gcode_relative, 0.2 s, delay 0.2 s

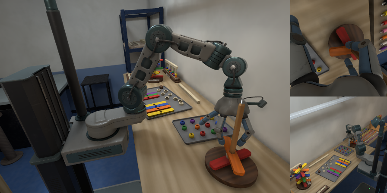R 545 -238 90, -9 -21 -97, -92 -35 16, 149, tips 0 -126 136, 41 0 158, 0 42 158, -125 0 136. Base. Camera 178 -643 498, 14 90 -42, 98 -19 -8

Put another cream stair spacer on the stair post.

G91 G1 X0.1 Y45.9 Z5.8 A3.1 B-1.2 C3.7 S148.9
